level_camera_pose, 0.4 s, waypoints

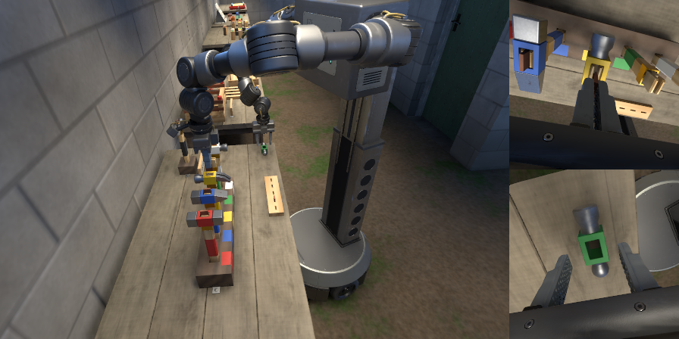R 12 759 1263, 0 100 0, 100 0 6, 56. L -174 499 717, 0 100 1, -6 -1 100, 4. Base. Camera 818, -3 59 80, 100 5 0
R503690566500600500600500506056 L456625429500600501494499600004 B500500500

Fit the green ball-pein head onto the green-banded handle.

R503695566 L456628430500600501495499600000
